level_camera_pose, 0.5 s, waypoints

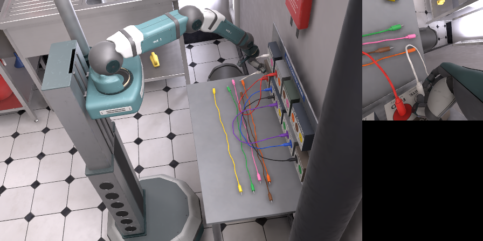R 239 1249 1304, 60 73 -32, -20 53 83, 9, tips 18 30 106, 18 64 108, 7 44 74. Camera 1359, -10 76 64, 99 13 0
R560812576560573468480553583009t500500500i500500500m500500500

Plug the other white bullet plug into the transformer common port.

R557813575554577465491546588010t500499500
